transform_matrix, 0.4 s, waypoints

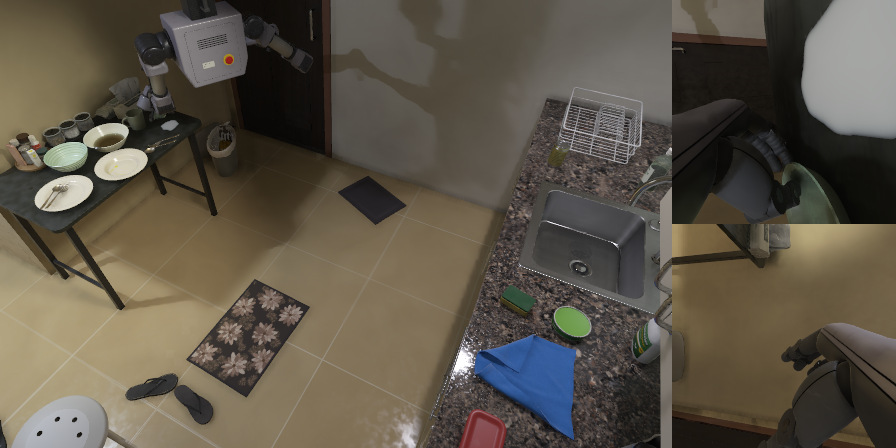R 543 -416 294, 70 -28 -65, 43 90 8, 96, tips 15 -12 123, 26 105 124, 5 106 125, -16 106 122, -40 102 103. L 592 164 19, 73 -1 -68, 12 99 12, 17, tips 16 -33 122, 22 -64 124, 5 -67 124, -13 -70 122, -33 -70 109. Base. Camera -1798 501 1392, 58 -37 -73, -54 -84 0
right matrix: -0.565 0.434 0.702 0.543 0.341 0.897 -0.280 -0.416 -0.752 0.081 -0.654 0.294; gripper: 0.096; thumb: 0.015 -0.012 0.123; index: 0.026 0.105 0.124; middle: 0.005 0.106 0.125; ring: -0.016 0.106 0.122; little: -0.040 0.102 0.103
left matrix: -0.668 0.119 0.735 0.592 0.167 0.986 -0.008 0.164 -0.726 0.117 -0.678 0.019; gripper: 0.017; thumb: 0.016 -0.033 0.122; index: 0.022 -0.064 0.124; middle: 0.005 -0.067 0.124; ring: -0.013 -0.070 0.122; little: -0.033 -0.070 0.109
base: 0.000 0.000 0.000

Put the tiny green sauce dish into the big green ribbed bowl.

right matrix: -0.565 0.434 0.702 0.542 0.341 0.897 -0.279 -0.416 -0.751 0.082 -0.655 0.293
left matrix: -0.670 0.119 0.732 0.590 0.172 0.985 -0.003 0.166 -0.722 0.124 -0.681 0.016; gripper: 0.032; thumb: 0.015 -0.024 0.124; index: 0.023 -0.073 0.126; middle: 0.005 -0.069 0.125
